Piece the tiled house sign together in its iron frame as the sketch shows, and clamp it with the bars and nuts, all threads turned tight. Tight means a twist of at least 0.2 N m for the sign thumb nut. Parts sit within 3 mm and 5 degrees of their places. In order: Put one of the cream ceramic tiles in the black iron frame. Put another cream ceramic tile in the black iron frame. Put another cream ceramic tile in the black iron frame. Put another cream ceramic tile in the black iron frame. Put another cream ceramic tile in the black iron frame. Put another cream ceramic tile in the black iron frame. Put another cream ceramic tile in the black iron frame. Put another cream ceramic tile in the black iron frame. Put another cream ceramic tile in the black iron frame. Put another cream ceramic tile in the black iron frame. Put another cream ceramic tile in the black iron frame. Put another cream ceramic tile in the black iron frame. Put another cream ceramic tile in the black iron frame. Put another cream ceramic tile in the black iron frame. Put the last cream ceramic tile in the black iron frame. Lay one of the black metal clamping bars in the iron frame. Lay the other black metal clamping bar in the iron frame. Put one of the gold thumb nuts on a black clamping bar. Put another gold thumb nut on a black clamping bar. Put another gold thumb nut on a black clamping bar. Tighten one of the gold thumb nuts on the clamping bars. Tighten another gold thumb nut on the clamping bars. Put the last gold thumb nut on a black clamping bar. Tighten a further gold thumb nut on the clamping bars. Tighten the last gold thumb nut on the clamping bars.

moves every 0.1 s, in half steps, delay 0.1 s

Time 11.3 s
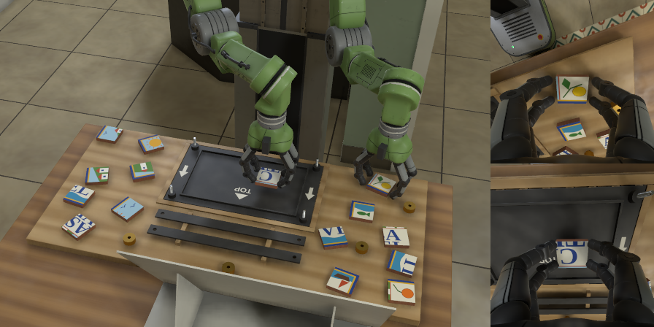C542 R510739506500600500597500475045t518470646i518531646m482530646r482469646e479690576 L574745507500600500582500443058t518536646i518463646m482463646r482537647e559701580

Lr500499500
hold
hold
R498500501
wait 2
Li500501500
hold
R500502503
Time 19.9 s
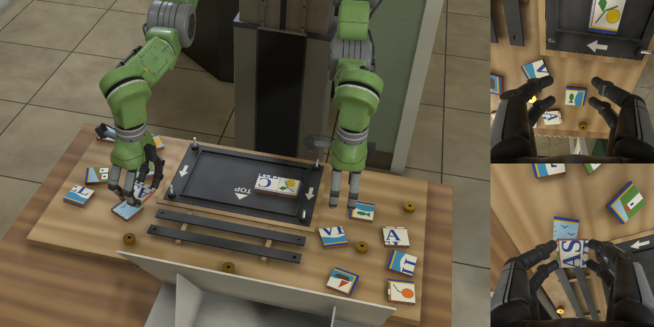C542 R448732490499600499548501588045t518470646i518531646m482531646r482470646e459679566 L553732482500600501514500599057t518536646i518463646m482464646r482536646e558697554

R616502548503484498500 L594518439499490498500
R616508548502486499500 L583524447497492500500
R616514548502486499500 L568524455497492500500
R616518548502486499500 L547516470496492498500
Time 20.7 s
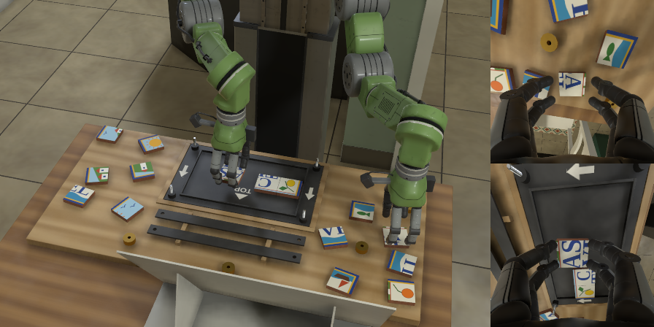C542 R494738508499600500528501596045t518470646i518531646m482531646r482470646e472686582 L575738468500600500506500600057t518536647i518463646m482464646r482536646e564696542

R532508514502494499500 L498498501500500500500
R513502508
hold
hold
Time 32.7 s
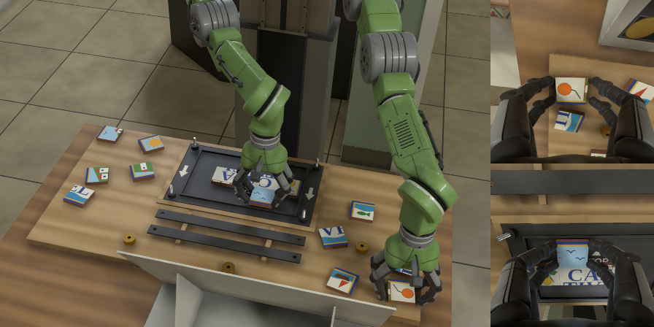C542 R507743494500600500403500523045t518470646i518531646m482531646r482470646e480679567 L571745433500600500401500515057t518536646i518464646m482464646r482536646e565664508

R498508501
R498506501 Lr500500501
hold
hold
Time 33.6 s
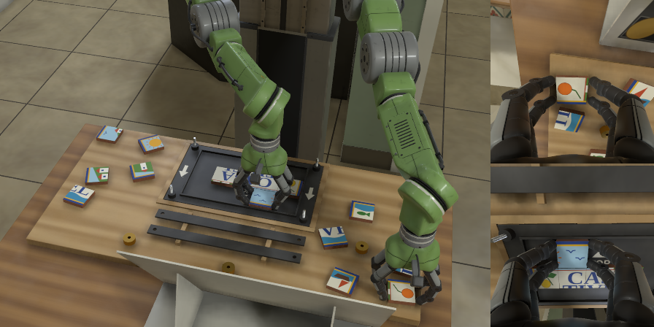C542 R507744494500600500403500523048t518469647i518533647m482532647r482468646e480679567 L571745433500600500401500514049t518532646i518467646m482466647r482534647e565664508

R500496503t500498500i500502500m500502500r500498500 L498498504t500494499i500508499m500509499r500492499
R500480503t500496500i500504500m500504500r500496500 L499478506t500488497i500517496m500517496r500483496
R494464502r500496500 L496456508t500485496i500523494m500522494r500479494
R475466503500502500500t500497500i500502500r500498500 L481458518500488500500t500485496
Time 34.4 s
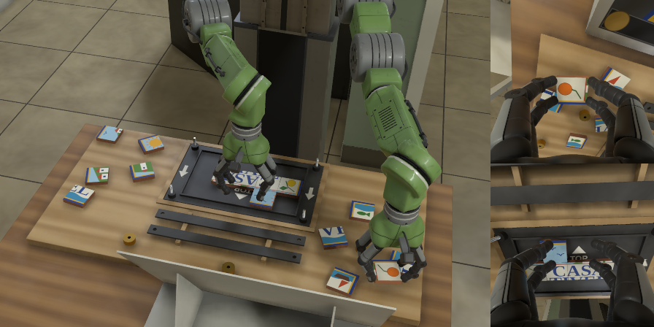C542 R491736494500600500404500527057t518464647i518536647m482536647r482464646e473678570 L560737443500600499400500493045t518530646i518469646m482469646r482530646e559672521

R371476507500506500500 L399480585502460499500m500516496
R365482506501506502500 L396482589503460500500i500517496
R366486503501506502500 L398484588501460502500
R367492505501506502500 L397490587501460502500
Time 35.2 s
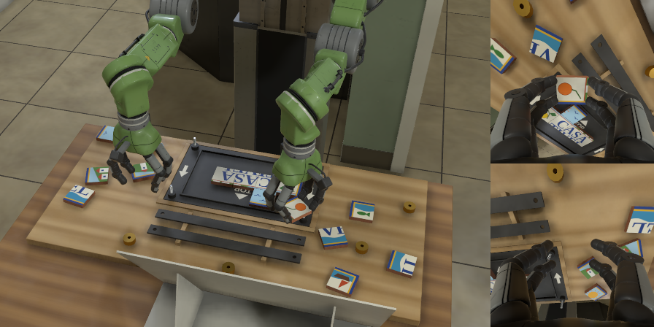C542 R435733496501600500406500534057t518464647i518536647m482536647r482464646e455674571 L517732479500600499421500439045t518530646i518469646m482469646r482530646e547684550

R370518506500506503500 L397508587503460500500
R386520504500506503500 L397514587503460500500
R405518503498506501500 L397516587501460502500
R436512503498504501500 L400518587501460502500
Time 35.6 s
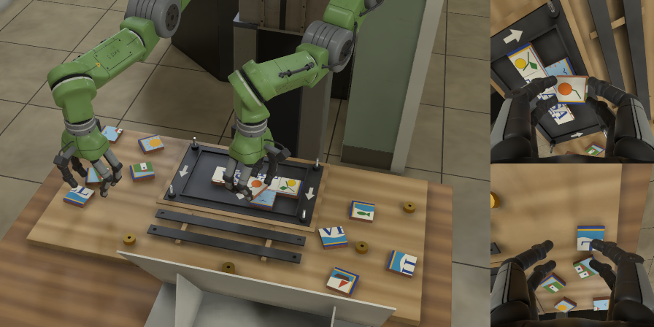C542 R411737497501600500408501538057t518464647i518536647m482536647r482464646e444673566 L495734497501600499442500419045t518530646i518469646m482469646r482530646e542688557

R463506504 L401520586501460502500
R487502502500502503500 L413520578501460502500
R498498501 L430516564501462502500
L452510543501472502500
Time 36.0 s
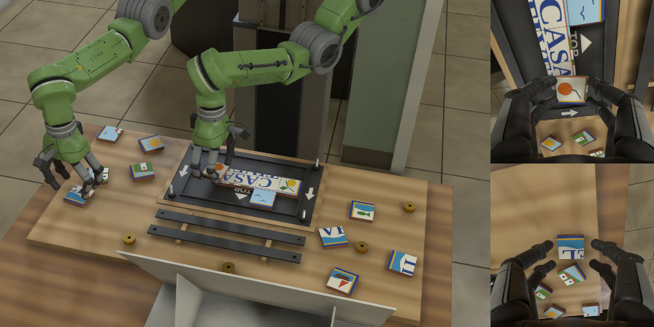C542 R405738497500600500408500540057t518464647i518536647m482536647r482464646e442673566 L477739513501600499467500405045t518530646i518469646m482469646r482530646e536691560

L471506525501482502500
L489502512
hold
hold
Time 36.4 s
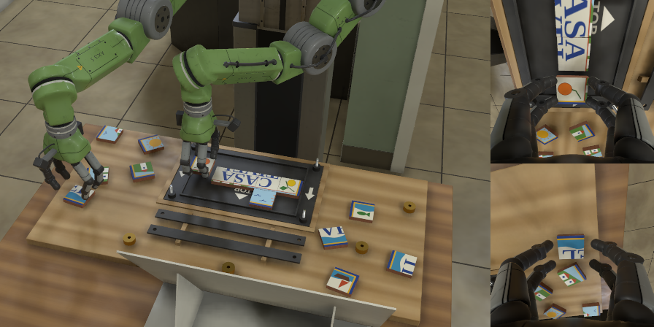C542 R405738497500600500408500540057t518464647i518536647m482536647r482464646e442673566 L473739516501600500475500403045t518530646i518469646m482469646r482530646e534691561

hold
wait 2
R506498501 L504500499
hold
L504500499
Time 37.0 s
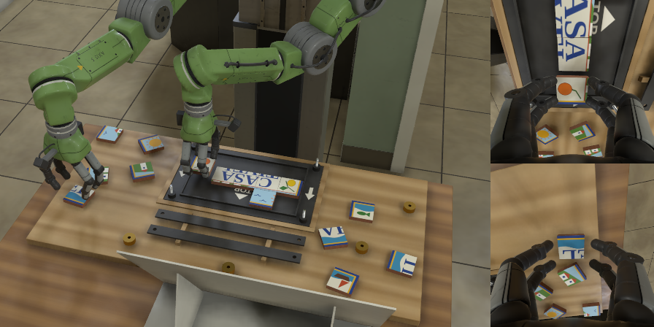C542 R406738497500600500408500540057t518464647i518536647m482536647r482464646e442673566 L473740516501600500475500403045t518530646i518469646m482469646r482530646e534691561

hold
hold
R503516500 L503506500
R502532499 L503512500498498501500
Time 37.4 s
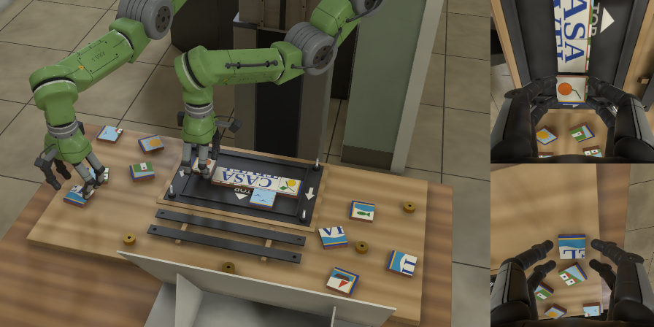C542 R406739497500600500408500540057t518464647i518536647m482536647r482464646e442674565 L473740516501600500475500403045t518530646i518469646m482469646r482530646e534692561

R503534500500498500500 L502514499
R503524500 L501510502
R501514502 L506506501
R501502502 L507500500
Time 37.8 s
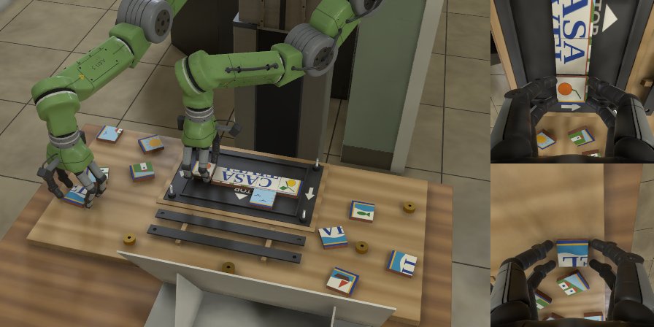C542 R406745497500600500408500539057t518464647i518536646m482536646r482464646e442675565 L473743515500600500476500403045t518530646i518469646m482469646r482530646e535693561

Rr500499500 L506502501
L503506500
L501508502
L501506502
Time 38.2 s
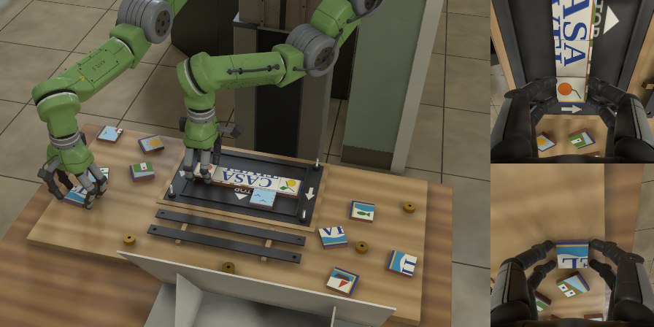C542 R406745497500600500408500539057t518464647i518536646m482536646r482464646e442675565 L474744515500600499476500403045t518530646i518469646m482469646r482530646e535693561

Rr500499501
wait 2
Rt500505500i500495500m500495500r500505500 Lt500494499i500509498m500508499r500492499
Lt500499500i500501500m500501500r500499500
Rt500505500 Lt500501500i500499500m500499500r500501500
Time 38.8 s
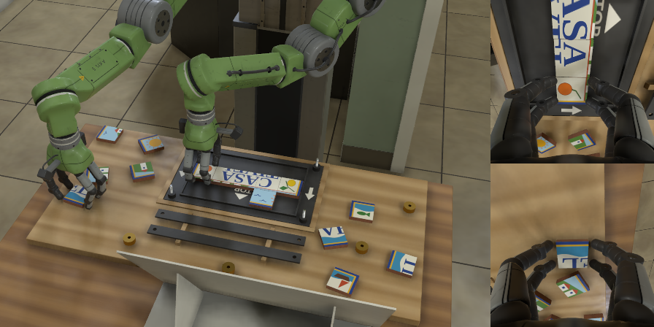C542 R406745497500600500408500539053t518466647i518535647m482535647r482465647e442675565 L474744515500600500476500403045t518531646i518469646m482469646r482531646e535693561

Rt500501500i500499500m500499500r500501500 Lt500501500i500498500m500498500r500501500
Rt500505499i500493499m500493499r500507499 Lt500502500i500498500m500498500r500502500
R502498503t500511498i500484497m500484497r500515497 L503498500t500502500i500497500m500497500r500502500
R502478503t500516496i500477494m500477494r500523494 L503482500t500504500i500496500m500496500r500504500
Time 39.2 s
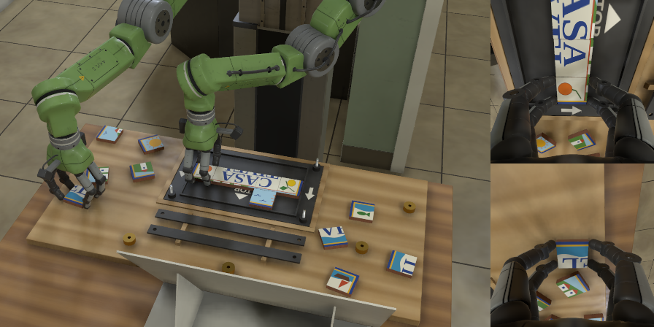C542 R406745497500600500408500539046t518470647i518532646m482531646r482469646e442675565 L474744515500600500476500403051t518533646i518467646m482467646r482533646e535693561

R507456503500506500500r500521494 L504464499t500502500i500497500m500496500r500503500
R523454508498536501500t500513496i500481495m500481495r500518495 L524464496t500502500m500498500
R549470517500570500500t500511497i500484496m500484496r500515496 L550474487
R578476528500596500500t500510498i500486497m500486497r500513497 L582476477
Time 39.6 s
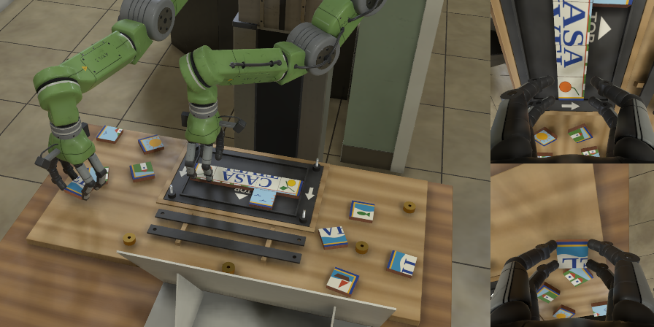C542 R411738499500600500421500561045t518470646i518531646m482530646r482470646e445676568 L478738514500600499476499403056t518536646i518464646m482464646r482536646e538692562

R602474534500608500500t500509498i500487497m500487497r500512497 L606474467
R619474541502616499500 L623474460502500499500
R626478544502616499500t500509498i500488497m500488497 L629476458
R629486544502616499500 L633482456
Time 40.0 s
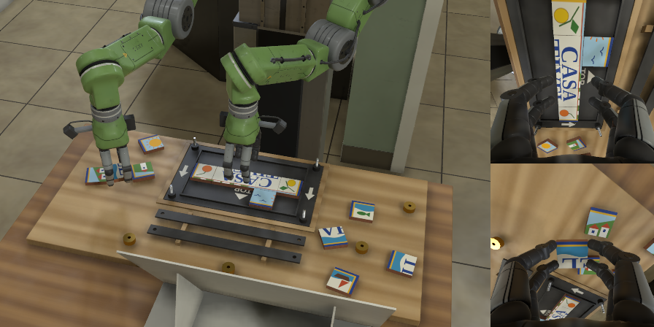C542 R434733507499600499490501600045t518470647i518531646m482531646r482469646e456681580 L503733506499600500476500403056t518536646i518464646m482464646r482536646e548691565

R629492544502616499500e540522550 L633490456
R629502544500616497500e533522548 L633500456
R630512546500616497500 L633508456
R628520547502616496500 L633518456
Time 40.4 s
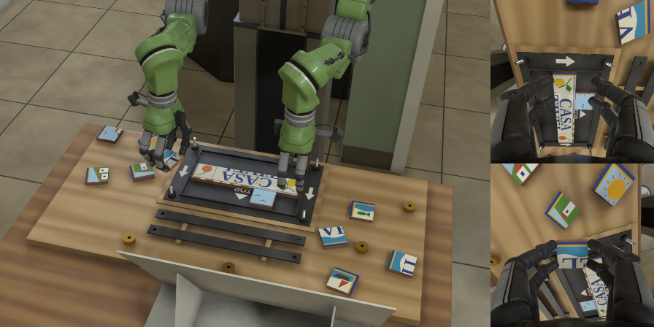C542 R461733516499600499568502573045t518470647i518531646m482531646r482470646e464687592 L530732496499600500476500403056t518536646i518464646m482464646r482536646e555689567

R626524544500616497500 L631522457
R612526539500616497500 L617524462
R592524534500610497500 L596522470
R563518524500582497500 L566516479
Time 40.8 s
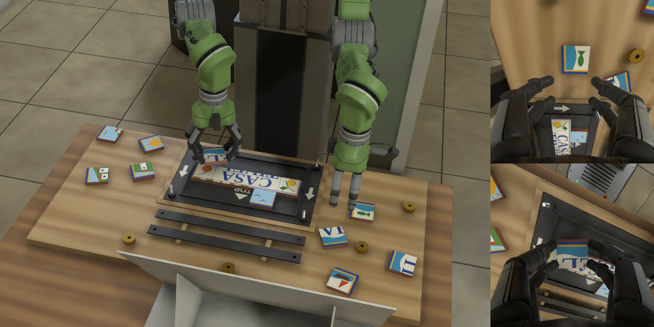C542 R484738524499600499600501498045t518470647i518531646m482531646r482470646e467694597 L555737488499600501476501403056t518536646i518464646m482464646r482536646e558690563

R536510514500550497500 L538508488
R516504506500524497500 L517504496
hold
hold
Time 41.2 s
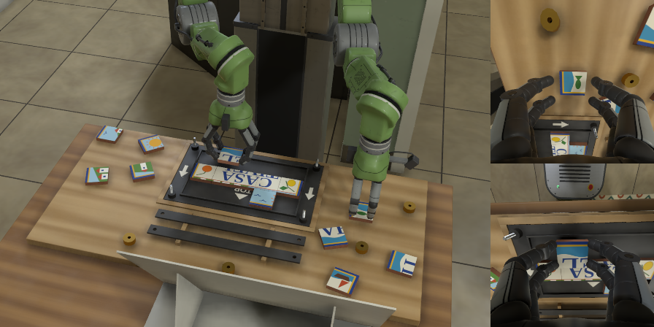C542 R489739525499600500597500475045t518470647i518531646m482531646r482470646e468696597 L560739486500600500476500403056t518536646i518464646m482464646r482536646e559690562

hold
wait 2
R497500502 L497498502
hold
hold
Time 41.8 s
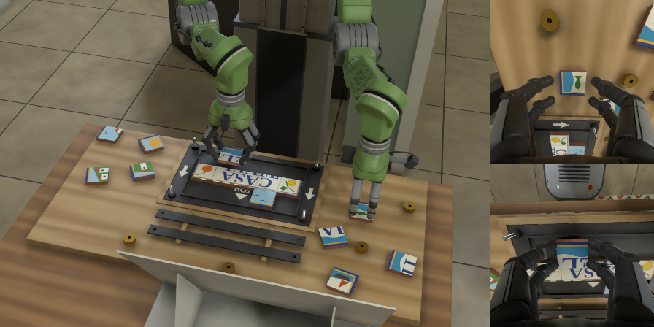C542 R489740525500600500597500475045t518470647i518531646m482531646r482470646e468696597 L560739486500600500476500403056t518536646i518464646m482464646r482536646e559690562

hold
R500506503 L498516501
R500514503 L498532501
R500516503 L498534501
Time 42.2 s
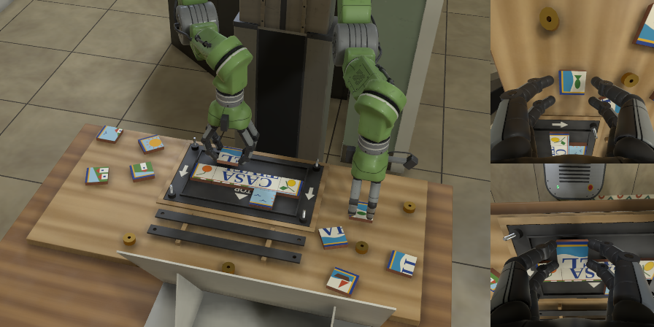C542 R489741526500600500597500475045t518470647i518531646m482531646r482470646e468697597 L560741486500600500476500403056t518536646i518464646m482464646r482536646e559691562

R498512501 L500526503
R497504500 L500514503
R497502500
R499504498
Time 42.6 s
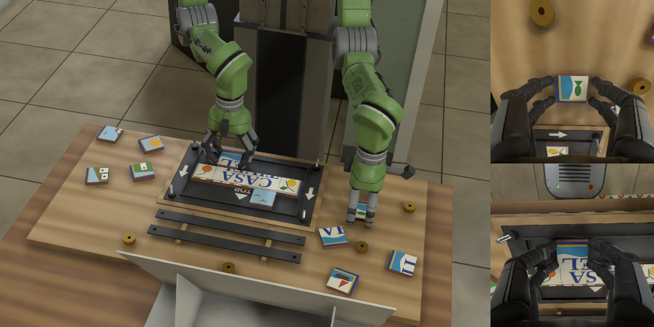C542 R489743525500600500597500475045t518470647i518531646m482531646r482470646e467697597 L560745486500600500476500403056t518536646i518464646m482464646r482536646e559693563

R500506500 Lm500499501r500501501
R498506501 Li500499501
R500506503 Lr500502501
hold
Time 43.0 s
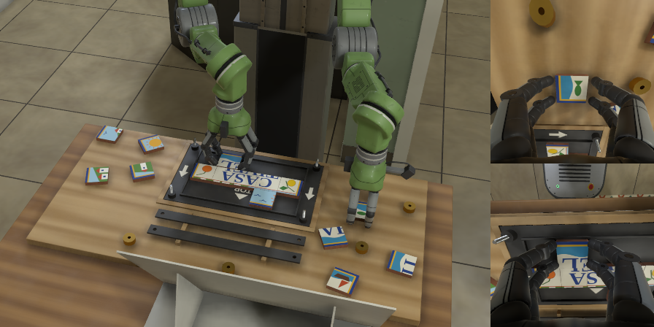C542 R488744525500600500597500475045t518470647i518531646m482531646r482470646e467698597 L560745486500600500476500403056t518536646i518464647m482464646r482535647e559692563

hold
R500502503500498500500t500507498i500490498m500490498r500510498 Lt500497500i500503500m500502500r500498500
Rt500502500i500496500m500496500r500503500 Lt500495500i500505500m500505500r500495500
Rt500499500i500501500m500501500r500499500
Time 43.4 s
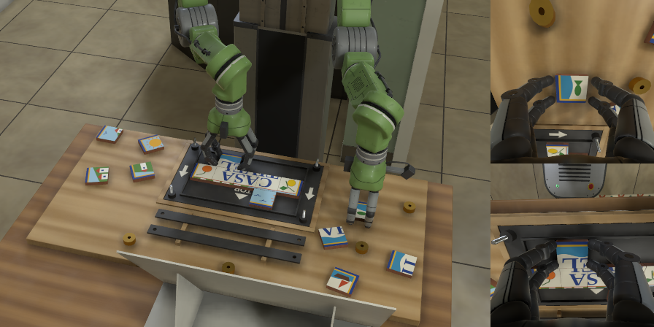C542 R488744525500600500597500476045t518470646i518531646m482531646r482469646e467698597 L560745486500600500476500403055t518535646i518464647m482464647r482535647e559692562

Rt500499500m500501500r500499500 Lt500496500i500505500m500505500r500495500
Rt500498500i500502500m500502500r500498500 Lt500498500r500497500
R501498502t500498500i500503500m500503500r500498500 L500500503t500493499i500511498m500511498r500489498
R501482502t500496500i500505500m500505500r500496500 L500480503t500487497i500519495m500519495r500481495
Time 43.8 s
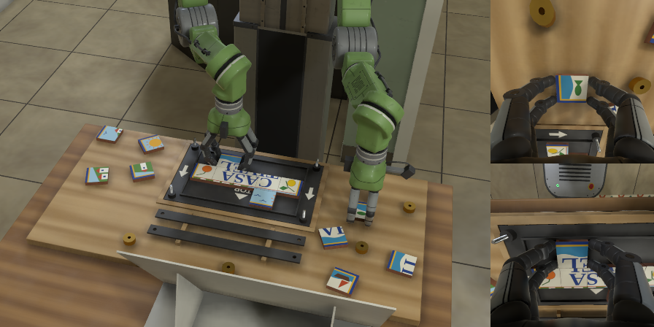C542 R488744525500600500597500476049t518467647i518532646m482532646r482467646e467698597 L560745486500600500476500403048t518531647i518467647m482467647r482532647e559692562

R498462504t500496500i500505500r500496500 L496458505t500484496i500523494m500522494r500478494
R482450505500502500500i500503500m500502500r500498500 L482456513t500486496i500520495m500519495r500481495
R460452509t500499500i500501500r500499500 L459470526t500488497i500517496m500516496r500484496
R433470515 L434474539t500490498i500515497m500514497r500486497
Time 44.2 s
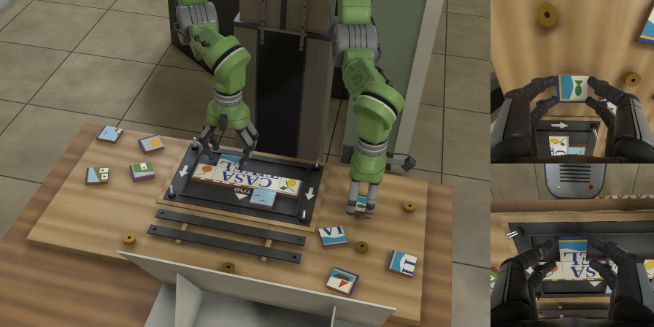C542 R486737525500600500597500475057t518464647i518537646m482536646r482464646e467695598 L557739488500600500476500403045t518530646i518469646m482469646r482530646e558690564

R412488520 L415470550t500491498i500513497m500513497r500488497
R395492527 L399470558m500512497
R385486531 L391472561t500492498i500512498m500511498r500489498
R380486535500502503500 L390474562
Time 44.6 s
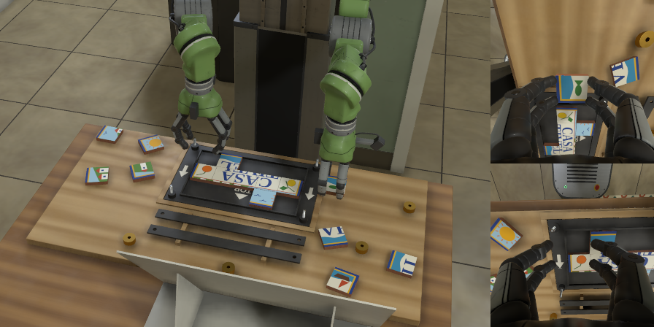C542 R467733530501600500597499475057t518464647i518537646m482536646r482464646e464693604 L538733498501600499476500403045t518530647i518469646m482469646r482530646e557689571

R380494538 L390480562i500511498r500490498
R382504544501502502500 L390488562
R382514548 L390494562
R385518551 L391500561
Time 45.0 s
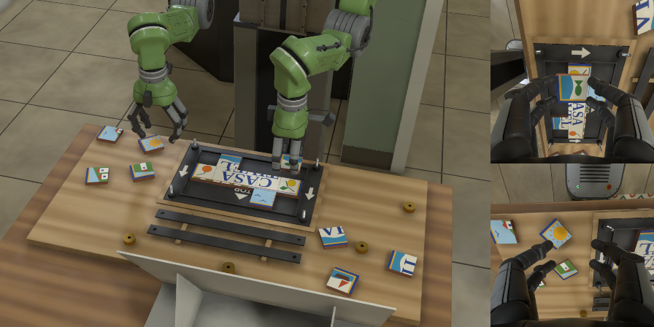C542 R442732538501600500597498474057t518464647i518537646m482536646r482464646e465691608 L515729511501600499476500403045t518530647i518469647m482469646r482530646e555689573

R389518553 L393506563
R403520550501502504500 L391512564
R423520544 L393514563
R450516530 L404516555
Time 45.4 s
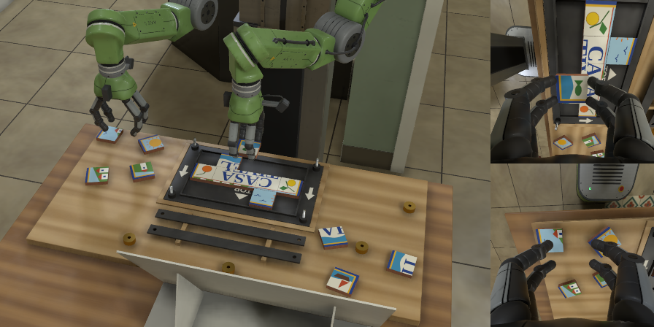C542 R420737548501600500596499473057t518464647i518537646m482536646r482464646e465692608 L492731524501600500476500403045t518530647i518469647m482469646r482530646e548692570

R472510519 L422514545
R490504510 L447510532
L469508519
L487524509
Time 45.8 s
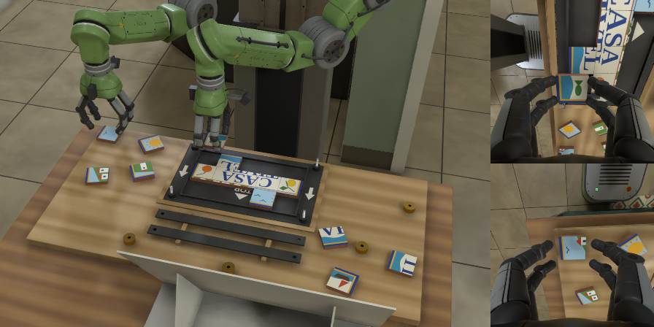C542 R414739552500600500596500473057t518464647i518537646m482536646r482464646e465692608 L477734532501600500476500403045t518530647i518469647m482469646r482530646e541693569

L497536502500502503500
L503528500
hold
hold
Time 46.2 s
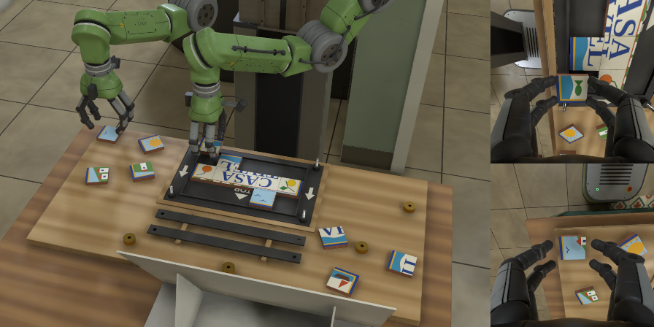C542 R414739552500600500596500473057t518464647i518537646m482536646r482464646e465692608 L476740533500600500475500403045t518530647i518469647m482469646r482530646e542696569

hold
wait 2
R504498502 L504498502
hold
hold
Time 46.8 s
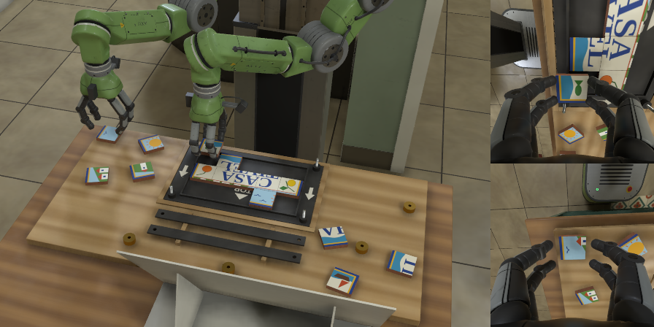C542 R414739552500600500596500473057t518464647i518537646m482536646r482464646e465692608 L476739533500600500475500403045t518530647i518469647m482469646r482530646e542696569

hold
R503516500 L501500502
R504532502 L500504500
R504534502 L502510499
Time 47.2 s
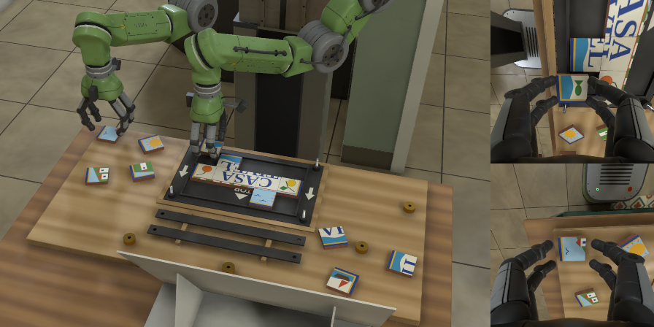C542 R415742552500600500596500473057t518464647i518537646m482536646r482464646e465694608 L476740533500600500475500403045t518530647i518469647m482469646r482530646e542696569

R501524502 L503516500
R501514502 L506514501
L506506501
Ri500500501m500501501
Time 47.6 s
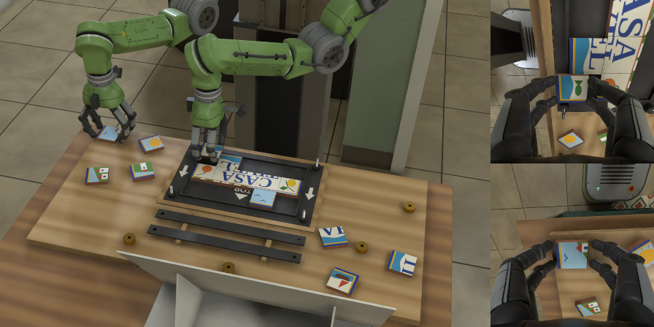C542 R415745552500600500596500473057t518464647i518536646m482536646r482464646e466695608 L477743532500600500475500403045t518530647i518469647m482469646r482530646e543697569

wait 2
Rt500502500i500499500m500499500r500501500 Lt500493498i500510498m500509498r500491498
Rt500505500i500495500m500495500r500505500 L503500500t500497499i500504499m500504499r500496499
Rt500505500 Lt500501500i500499500m500499500r500501500
Rt500505500m500495500 Lt500501500i500499500m500499500r500501500
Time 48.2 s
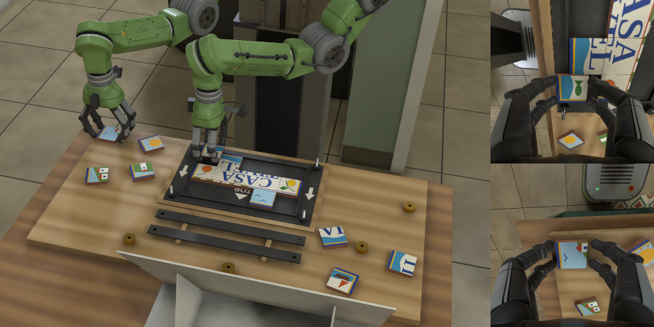C542 R415745552500600500596500473052t518467647i518535647m482534647r482467646e466695608 L477743532500600500475500403047t518531646i518468647m482468646r482531646e543697570

Ri500495500m500496500r500504500 Lt500502500i500498500m500498500r500502500
Rt500504499i500494499m500494499r500505499 L501498502t500502500i500498500m500498500r500502500
Rt500509498i500486497m500486497r500513497 L501496502490500502500t500504500i500496500m500496500r500504500
Rt500515496i500478494m500477494r500521494 L501492502482500505500i500497500m500497500
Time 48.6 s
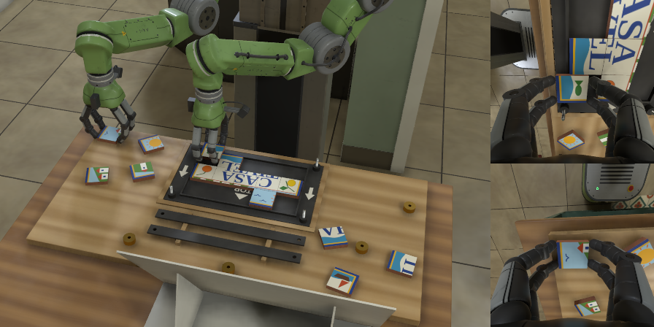C542 R415745552500600500596500473047t518470646i518533646m482532646r482470646e466695608 L477742532499600497475497403052t518533647i518466647m482466646r482534646e543697570

Rt500515496i500478494m500477494r500521494 L498494494485500503500t500503500
Rt500513496i500481495m500481495r500518495 L496496481
Rt500512497i500483496m500482496r500517496 L494500475
Rt500511497i500484497m500484496r500516496 L495500479
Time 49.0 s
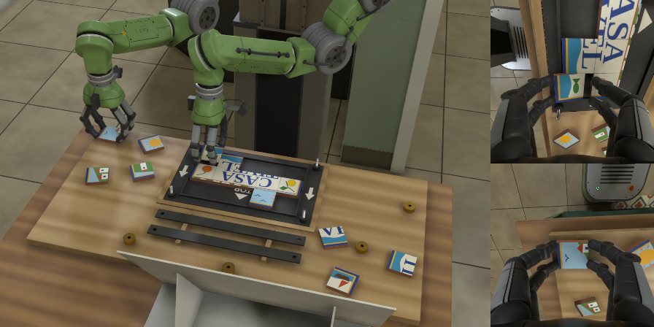C542 R415745552500600500596500473045t518471646i518531646m482531646r482470646e466695609 L476742529498600491475490404057t518536646i518464647m482464646r482536646e543698570

Rt500510497i500485497r500515496 L498500487
Rm500485497r500515497 L498496494
Rt500509498i500486497m500486497r500514497 L499482498504500499500
Rt500510498i500485497m500484497r500515497 L501468502509500499500
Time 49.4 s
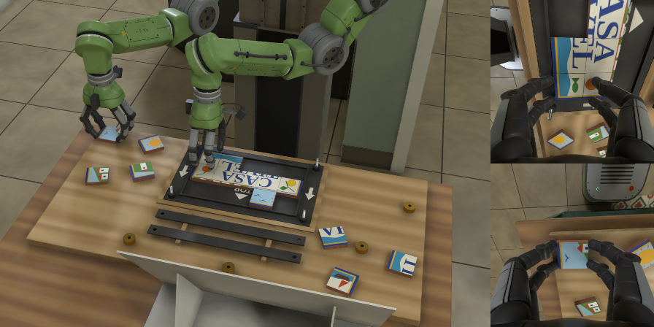C542 R415745552500600500596500473045t518470646i518531646m482531646r482470646e466695609 L476741527498600492475492404057t518536646i518464647m482464646r482536646e542697569

Rt500511497i500484496m500483496r500516496 L503462500510500498500
R501496502 L504466499509496499500
R501476502i500484497 L514476488507468500500
R504456499500498500500m500484496 L529484475506436498500
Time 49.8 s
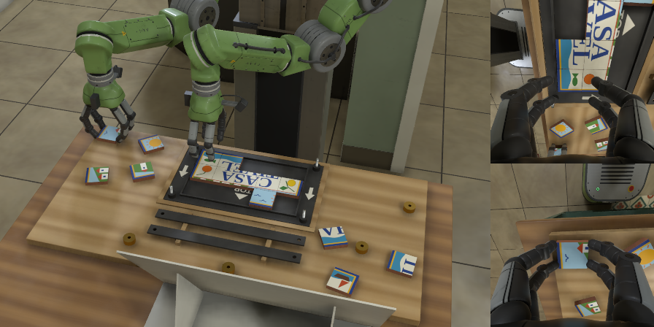C542 R415744552500600500596500473045t518471646i518531646m482531646r482470646e466694608 L477734526499600498484498401057t518536646i518464647m482464646r482536646e540694566

R521460488500484500500e498492497 L546484461504412499500e512492489
R541474474500468500500e498502497 L562482449500400500500e521486492
R564478455500456500500 L573484440500394500500
R581476441500450500500 L576486435500394500500
